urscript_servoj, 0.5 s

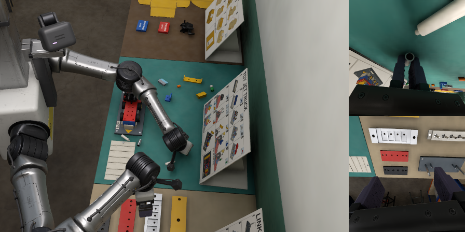R joints 140 78 -121 116 106 -102 37, 391 -429 1075, 0 0 -100, 0 -100 0, 94. L joints 81 -11 -100 57 62 -92 120, 595 -88 821, 31 35 -88, -75 66 0, 12. Torso joints 248. Base. Camera 334 -1005 2194, 14 62 -78, 99 -16 5
servoj([2.4389, 1.3638, -2.1193, 2.0277, 1.8520, -1.7732, 0.6438]) # right
rq_move(0) # right
servoj([1.4097, -0.1837, -1.7460, 0.9985, 1.0821, -1.6033, 2.0932]) # left
rq_move(223) # left
set_torso([0.248])
set_base([0.000, 0.000, 0.0000])

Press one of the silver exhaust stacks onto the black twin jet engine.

servoj([2.4386, 1.3630, -2.1192, 2.0290, 1.8532, -1.7715, 0.6460]) # right
servoj([1.4454, -0.0794, -1.6610, 1.1445, 1.1495, -1.6264, 2.0589]) # left
rq_move(255) # left
set_base([0.000, 0.000, 0.0002])
